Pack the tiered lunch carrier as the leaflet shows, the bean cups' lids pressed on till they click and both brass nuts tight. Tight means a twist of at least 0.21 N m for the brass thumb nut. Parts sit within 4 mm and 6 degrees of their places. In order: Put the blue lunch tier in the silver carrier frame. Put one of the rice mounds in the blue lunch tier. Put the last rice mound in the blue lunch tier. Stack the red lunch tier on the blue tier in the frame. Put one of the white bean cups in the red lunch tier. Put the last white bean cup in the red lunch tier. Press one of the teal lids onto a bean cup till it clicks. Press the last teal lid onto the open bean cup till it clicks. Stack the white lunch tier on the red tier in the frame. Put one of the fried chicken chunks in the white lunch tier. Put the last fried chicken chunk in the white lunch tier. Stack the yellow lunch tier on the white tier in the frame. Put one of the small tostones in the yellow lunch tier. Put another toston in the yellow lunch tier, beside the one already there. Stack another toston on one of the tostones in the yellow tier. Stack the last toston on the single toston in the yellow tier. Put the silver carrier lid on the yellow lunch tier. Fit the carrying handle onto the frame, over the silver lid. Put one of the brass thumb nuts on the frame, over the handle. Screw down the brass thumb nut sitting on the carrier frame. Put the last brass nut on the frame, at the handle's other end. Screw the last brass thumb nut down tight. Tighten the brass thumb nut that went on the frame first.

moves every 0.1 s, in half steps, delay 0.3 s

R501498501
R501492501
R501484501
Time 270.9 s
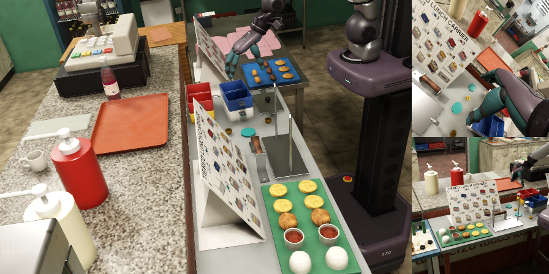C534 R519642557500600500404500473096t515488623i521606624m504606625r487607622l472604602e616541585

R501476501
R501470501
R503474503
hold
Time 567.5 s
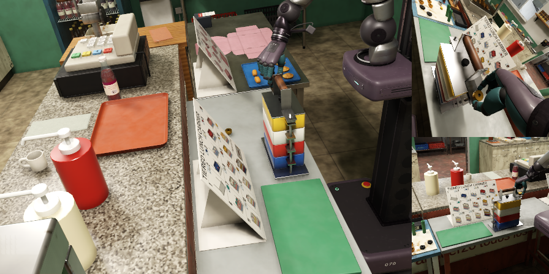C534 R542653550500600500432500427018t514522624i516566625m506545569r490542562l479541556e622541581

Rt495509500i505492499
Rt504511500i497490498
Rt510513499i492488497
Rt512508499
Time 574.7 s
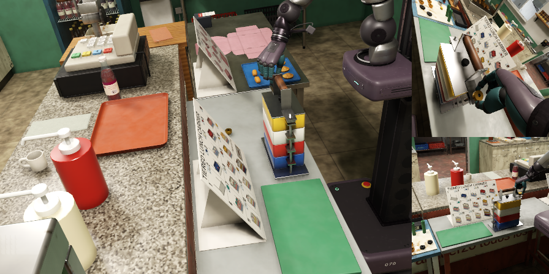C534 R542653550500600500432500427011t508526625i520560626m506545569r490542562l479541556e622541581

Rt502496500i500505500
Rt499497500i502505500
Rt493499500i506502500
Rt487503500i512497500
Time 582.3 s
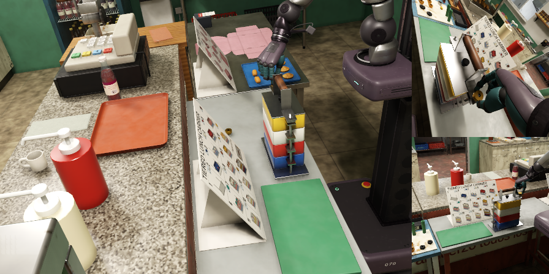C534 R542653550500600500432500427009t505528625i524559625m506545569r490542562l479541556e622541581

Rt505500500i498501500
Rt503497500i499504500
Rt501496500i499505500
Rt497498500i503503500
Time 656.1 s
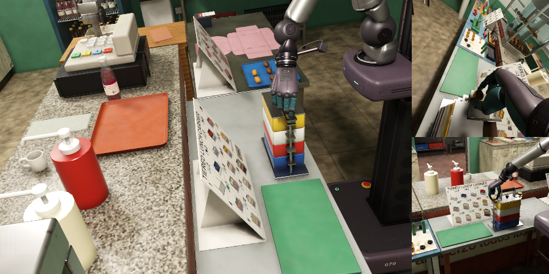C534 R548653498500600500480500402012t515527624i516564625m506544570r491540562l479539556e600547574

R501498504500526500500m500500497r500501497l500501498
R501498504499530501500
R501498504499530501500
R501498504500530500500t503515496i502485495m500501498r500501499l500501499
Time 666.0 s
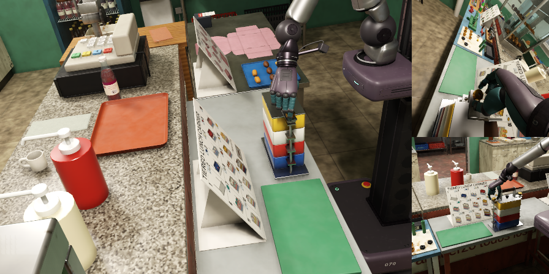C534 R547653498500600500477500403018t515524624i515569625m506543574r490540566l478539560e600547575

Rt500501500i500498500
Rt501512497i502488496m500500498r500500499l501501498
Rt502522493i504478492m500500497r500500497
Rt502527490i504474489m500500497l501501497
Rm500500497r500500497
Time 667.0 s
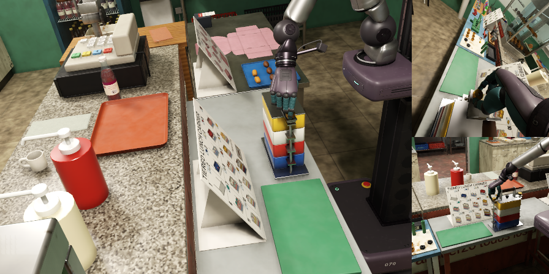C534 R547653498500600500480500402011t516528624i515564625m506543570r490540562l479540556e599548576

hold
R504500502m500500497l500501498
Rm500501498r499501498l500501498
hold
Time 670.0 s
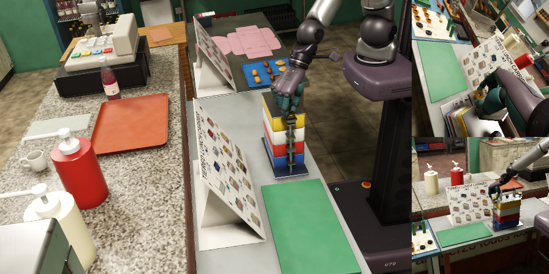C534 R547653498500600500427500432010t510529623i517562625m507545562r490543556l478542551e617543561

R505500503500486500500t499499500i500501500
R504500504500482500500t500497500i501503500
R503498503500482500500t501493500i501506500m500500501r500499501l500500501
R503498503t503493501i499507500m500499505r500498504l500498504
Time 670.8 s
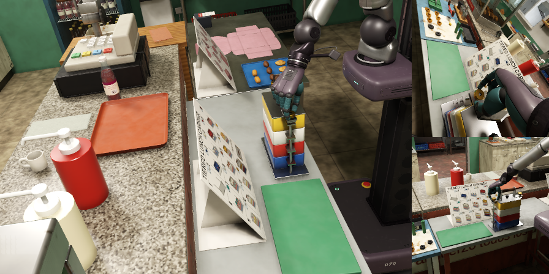C534 R548653498500600500435500424020t511522624i517570625m507545564r490542557l478541552e613543565

Rt501501500r500500502l500500502
Rr500500502
R500498503500496500500m499500501r500500502
R498500504500482500500l501500501
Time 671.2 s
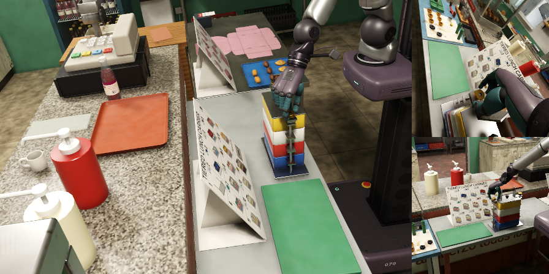C534 R548653498500600500436500423021t514522624i515572625m507543573r490541563l478540557e613544566

R497500505500470500500r500499501
R498498504500460500500
R500496503499456501500l500499501
R501496501497454500500
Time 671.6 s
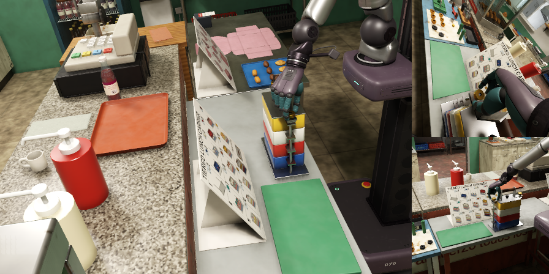C534 R548653498500600501439500420021t515522625i515572625m506543574r490541566l479540559e612544566

R501496501497456500500
R501498501497456500500
R501498501500460500500t500506500i500495500
R503498503500472500500
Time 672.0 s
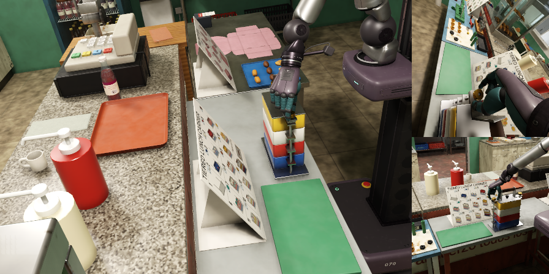C534 R547653498500600500460500408021t515522625i515572625m506543574r490540566l479539560e605545572

R503496503500484500500t500506500i500494500
Rt500500499i500494500
R501498501i500494500
Rt501508498i501493498l500500499
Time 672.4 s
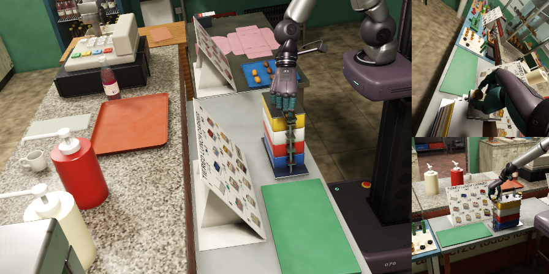C534 R547653498500600500479500402015t515526625i515568626m506543574r490540566l479539560e599548576

Rt502520495i503484494m500500498r500501498l501501498
Rt503530491i504475490m501500497r500500497l501500497
Rt503529490i504475490r500500497l501501497
Rt501520494i503482494m500500497r500500497
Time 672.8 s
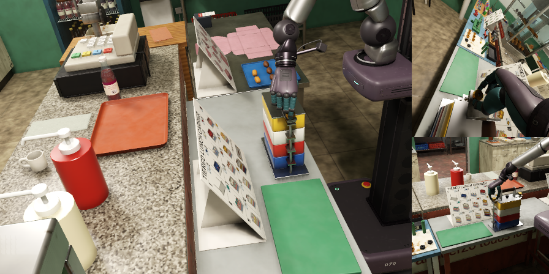C534 R547653498500600500481500402013t515526624i515565626m506543574r490540566l478539559e598548577

Rt500513497i502488497m500500497r500500497l501500498
Rt500515496i500487496m500500497r500500497l500500498
Rt500513496i500488496m500500497r500500497l500500498
Rt501516496i502486496m500500497r500500497l500500498
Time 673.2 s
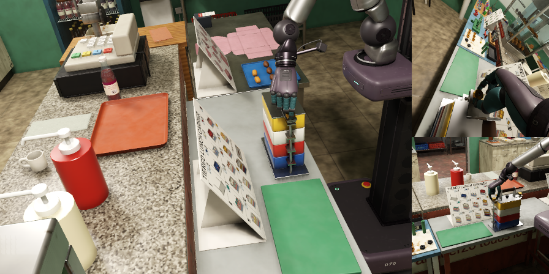C534 R547653498500600500481500402011t516528624i517565625m506543570r490540562l479540556e598548577

Rt501518495i503484495m500500497l500501498
R501500501500506500500t500514496i502488496m500500497r500501498l500501498
R501500501500516500500t500517495i502485495m500501498
R501498501500524500500t501520494i503482494m500501498l500501499
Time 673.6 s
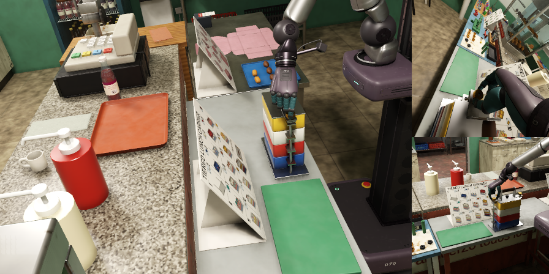C534 R547653498500600500481500402011t516528624i515565625m507543566r491540559l479540553e598548577

R503498503500528500500t501523493i503479493m500501499r499501499l500501499
R501498501499530501500t502518495i502484495m500501499
R501498501499530501500t502513497i501489497r499501499
R501498501499530501500r500502499
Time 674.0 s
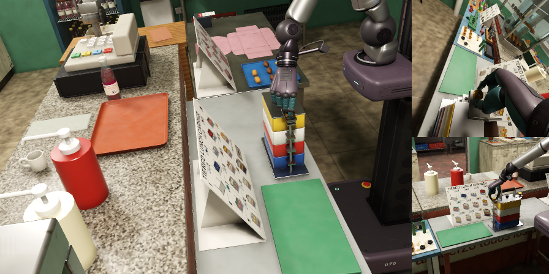C534 R547653498500600500473500404012t515528624i516565625m507544563r491541557l478541552e600547576

R501498501500530500500t504515496i501488496
R503498503500530500500t504516496i501486496
R503498503500530500500t505518495i501485495
R503498503500532500500t506521493i502482494
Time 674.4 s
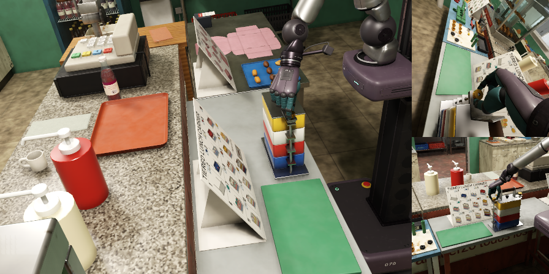C534 R547653498500600500457500410012t513528624i516564625m507545563r490543556l478542551e604546573

R501500504500532500500t507524492i503480493
R503500503500532500500t508526491i504477491
R500498503500530500500t509528490i504475490
R501498501501524501500
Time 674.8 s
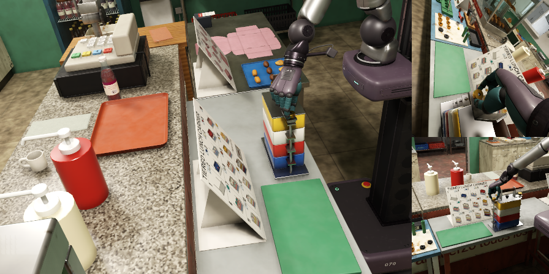C534 R547653498500600500442500418011t512529624i516564625m507545563r490543556l478542551e609544569

Rt511528490
Rt512528489
hold
R501498504
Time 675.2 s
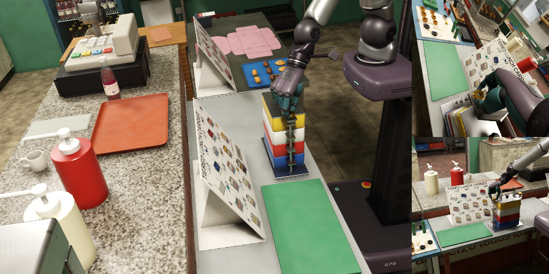C534 R547653498500600500431500428010t510529624i517563625m507545563r490543556l478542551e614543564

Rt514528489
hold
hold
R500498506
Rt515528489i503477490
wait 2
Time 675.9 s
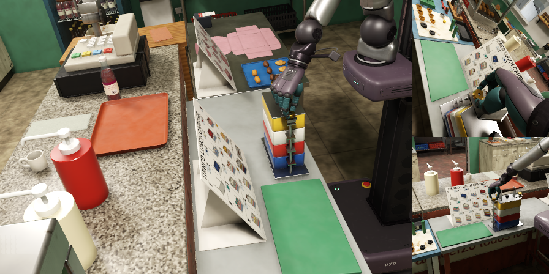C534 R547653498500600500430500429010t510529624i517563625m507545563r490543556l478542551e615543563

Ri499474489
hold
Rt512528489i500475489
R503498503499500499500t508519494i502484495
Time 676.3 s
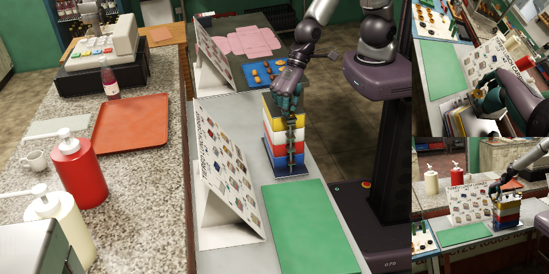C534 R546653499500600500429500429010t514529624i522563625m507545563r490543556l478542551e615543563

R504500502499494499500t502505499i500496499
R507500499500486500500t498499500i497501500
R504500502500482500500t499497500i499503500
R501498501500480500500t500493500i500506500m500500501r500499501l500500501
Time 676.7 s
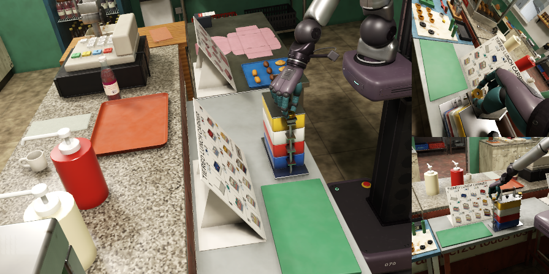C534 R546653499500600500429500429010t517529624i520564625m507545563r490543556l478542551e615543563

Rt501493500i499507500m500499505r500498504l500498504
Rt501496500i500504500m500499506l500499503
Rm500500506r500499506l501498505
Rm500500506r500499505l500500503
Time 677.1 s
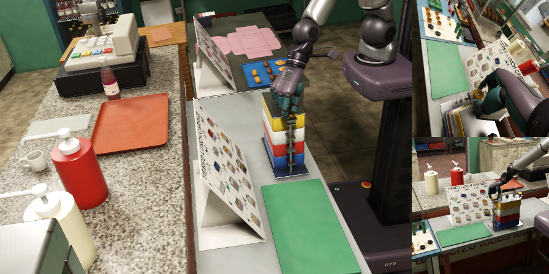C534 R547653498500600500436500423016t514525624i516568625m507545563r490543556l478542551e612544566

Rm500500505r500499504l500500503
Rr500500502l500500502
R503500503499490501500r500500502
R504500502500478500500r500500502
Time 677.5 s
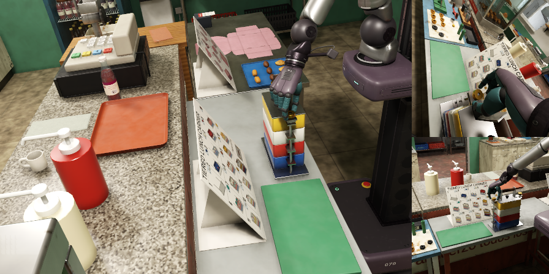C534 R547653498500600500438500421022t515521624i515572625m507544570r490541563l478540556e611544567

R504500502500466500500l501500501
R504498502500462500500
R504498502497458500500
R503496500497458500500m499500501
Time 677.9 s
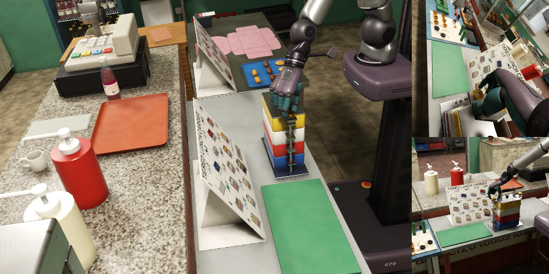C534 R547653498500600500442500419022t515521624i516572625m507544574r490540565l478540558e610544568

R501496501497458500500
R501496501500458500500t500502500i499498500
R503498503500468500500t500505500i499495500
R503496503500480500500
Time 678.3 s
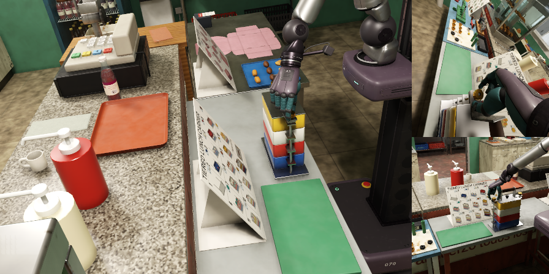C534 R547653498500600500461500408022t515521624i516572625m506544574r490540566l479540559e603546574

R503498503t500504500i500495500
Rt500504500i500494500
Rt500499500
R501498501t500502499i500497499
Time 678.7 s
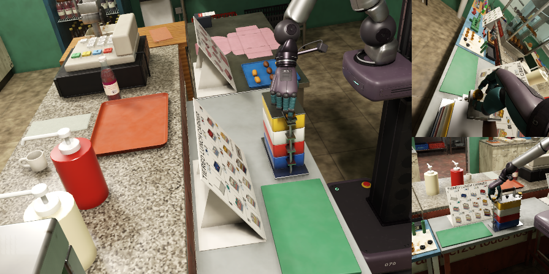C534 R547653498500600500480500402016t515525624i515568626m506544574r490540566l479540559e598548577

Rt501513497i502487496m500500498r500500498l500500499
Rt502524493i504478492m500500497r500500497l500500497
R503500503t503528490i505474489
Rm500500497r500500497l501500498
Rt503528490i501474489m500500497r500500497l501501498
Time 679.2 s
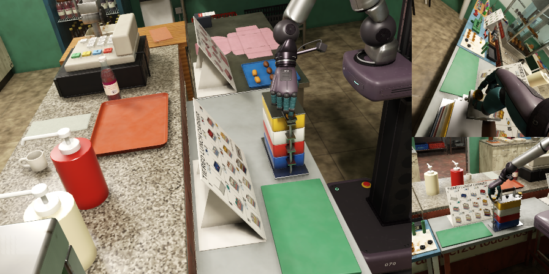C534 R547653498500600500481500402013t515526624i515565625m506544574r490540566l479540559e598548577

Rm501500497l501501498
R499498501t505526491m501500497r500500497l500500498
Ri504478491m500500497l500500498
R491498505499504501500t504526490m500500497r500501497l500500498
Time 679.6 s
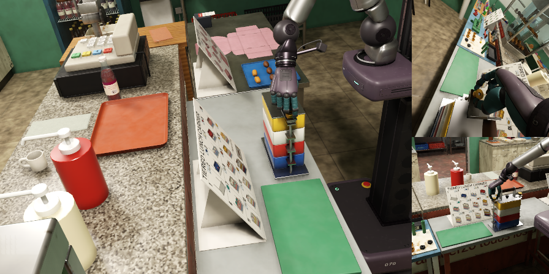C534 R548653498500600500481500402008t514529623i523561625m506544570r490540562l479540556e598548577

R491498505499512501500
R491498505499520501500m500500497r500501498l500501498
R493498507501526501500
R493498507501530501500
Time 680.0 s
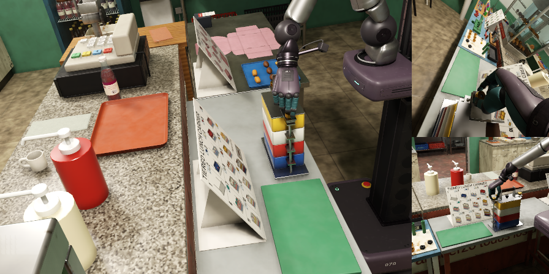C534 R549653498501600500481500402007t516530624i516560624m507544566r490540559l479540553e598548577

R493498507501532501500m500501499r499501499
R493498507500530503500
R491498505500526503500
R490498507499520501500t507525491r500502499
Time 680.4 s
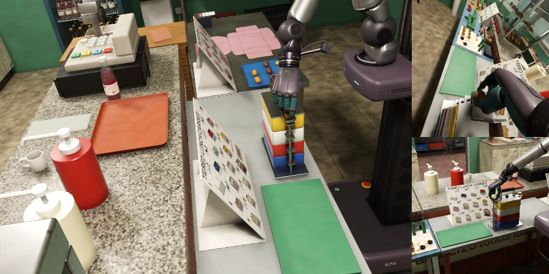C534 R549653498501600500470500405006t515531623i516560624m507544563r491541557l479541551e601547576

R491498508499516501500
R491498508500514500500
R491498511501512501500t497511495i504477489
R496498514501512501500t496506498i504476490
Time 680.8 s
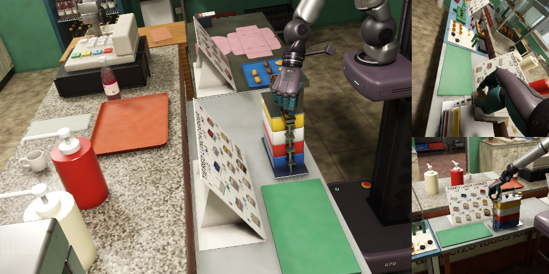C534 R549653498500600500457500410006t515532623i517560624m507545563r490542556l478541551e605546573

R495498515501518501500
R495498515501524501500
R495498515501530501500
R493500517501530501500
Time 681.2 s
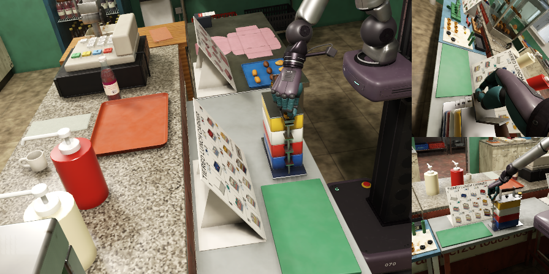C534 R548653496500600500452500412000t522551617i516557623m507545563r490543556l478541551e606545572

R495500518500526500500
R495500518500520500500t497506497
R495502518500514500500
R495502518501512501500
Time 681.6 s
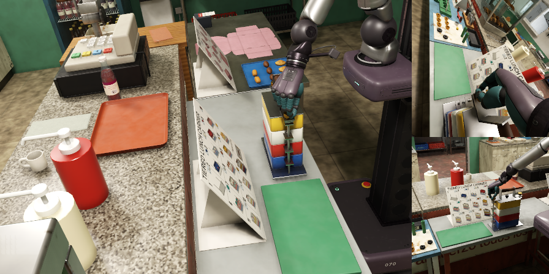C534 R548653496500600500441500419000t521550618i516556624m507545563r490543556l478541551e611544568

R495502518501512501500
R495502518503514500500
R495502518501520499500
R495502518501522499500
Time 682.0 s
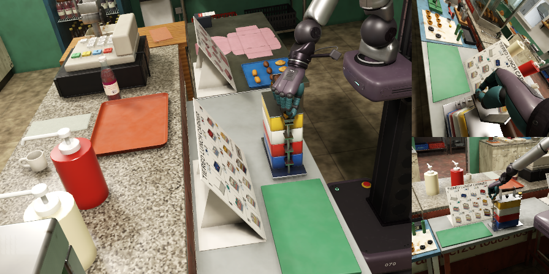C534 R548653496500600499434499425000t521550618i516555624m507545563r490543556l478541551e613543566

R495502518501518501500
R495502518501512501500
Rt497509496i505476489
hold
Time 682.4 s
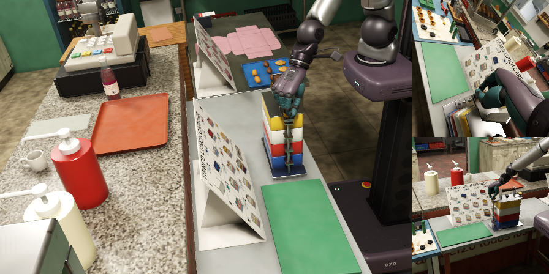C534 R548653496500600499428500431000t521550618i516555624m507545563r490543556l478541551e616543563

hold
R501498504500500500500t497511495i505476488
hold
hold
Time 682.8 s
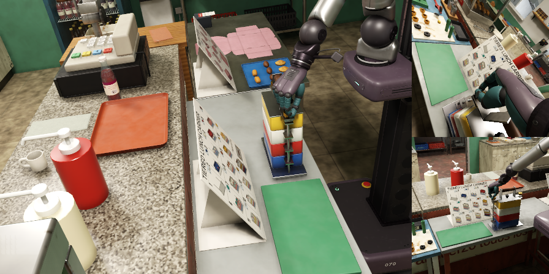C534 R548652496499600499425499434000t522550619i517554624m507545563r490543556l478541551e618543561

Rt496511494i505474487
hold
hold
R503498503500500500500
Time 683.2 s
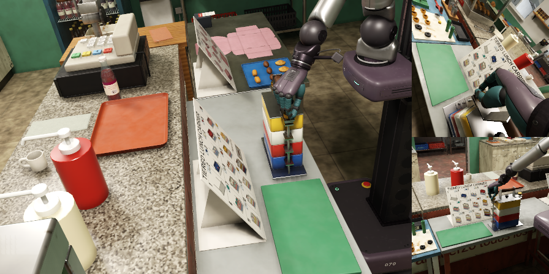C534 R548653496500600499425499433000t522550619i516555625m507545563r490543556l478541551e618543561

hold
hold
Rt496512494
hold
R503498503
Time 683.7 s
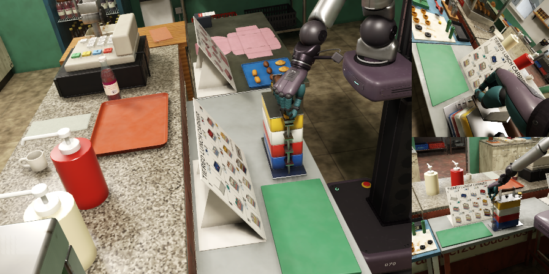C534 R548653495500600499425499433000t522550619i517554625m507545563r490543556l478541551e618543560

hold
hold
hold
R496500514500494500500t496511495i505476488
R493502525503490500500t494500499i502488494m500499503r500499502l500499501
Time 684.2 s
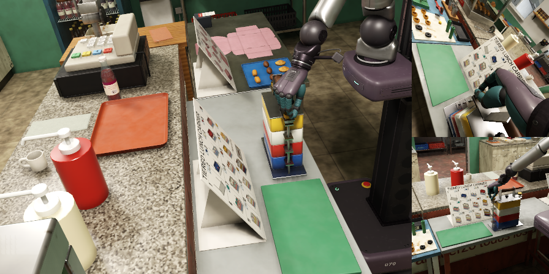C534 R548653495500600499425499433000t523549619i516554625m507545563r490543556l478541551e618543560

R493502525503484500500t493483504i500507500m500500505r500498506l501498506
R494502524503482500500t493474505i499517501m500499510r500497509l500498505
Rt494475505i499518501
R494500514t497484502i498516500r500499505l500500502
Rt499494500i498508499m499500502r500500502
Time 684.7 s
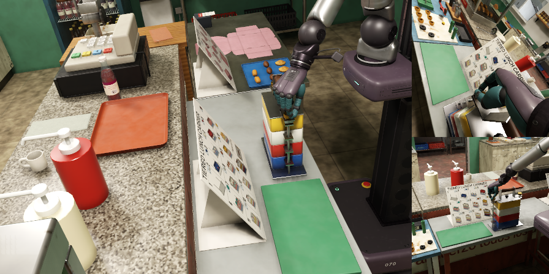C534 R548653496500600500429500430000t521547620i516555624m507544565r490542558l479540553e616543562

Rt499499500i499502500l501500502
Ri500497501m500500501l500500502
Rl500500502
Ri500496500
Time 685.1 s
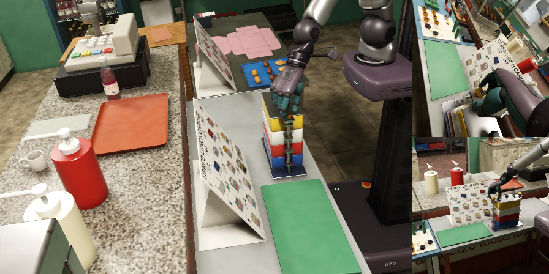C534 R547653499500600500433500426023t515521624i515576625m506544573r490540566l478539557e614543565

R500498503500496500500
R497498500500484500500
R490500498500470500500
R490498498500460500500
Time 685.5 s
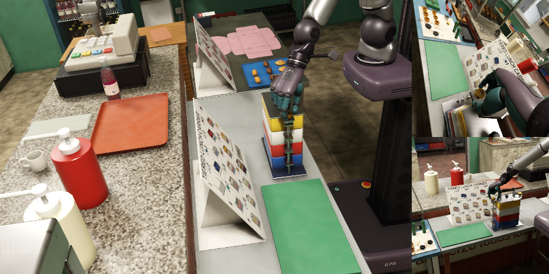C534 R547653498500600500433500426022t515522624i515573626m506544574r490540566l478539559e614543565

R494498500497454500500
R500496500497452500500
R501496501497452500500
R501496501497452500500
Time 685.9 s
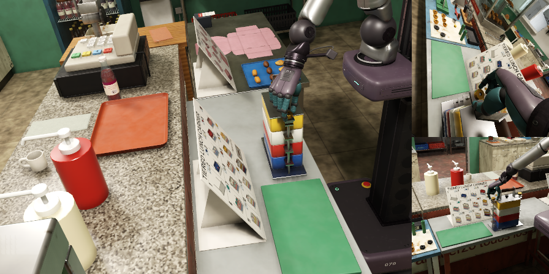C534 R546653498500600501443501418021t515522624i515572625m506544574r490540566l478539559e609545568

R501496501497454500500t500505500i500494500
R503496503499466501500
R503496503500482500500t500505500i500494500
Rt500499500i500494500
